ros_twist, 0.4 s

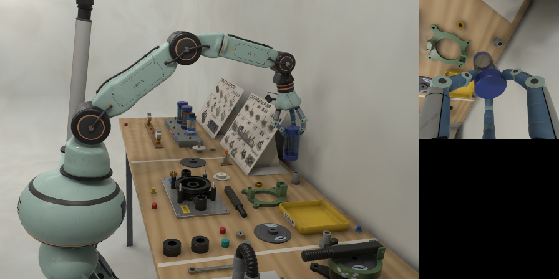R 680 -10 243, 27 -2 -96, 96 -7 27, 52, tips 0 -33 146, 30 17 146, -30 17 146. Base. Camera -11 -1300 641, 27 91 -30, 96 -27 5

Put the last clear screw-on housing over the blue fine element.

twist: {linear: {x: -0.114, y: 0.097, z: 0.084}, angular: {x: -0.01, y: -0.01, z: -0.50}}
gripper: {position: 0.037}
thumb: {thumb_x: 0.000, thumb_y: 0.000, thumb_z: 0.000}
index: {index_x: 0.000, index_y: 0.000, index_z: 0.000}
middle: {middle_x: 0.000, middle_y: 0.000, middle_z: 0.000}
cmd_vel: {linear: {x: 0.000, y: 0.000}, angular: {z: 0.000}}
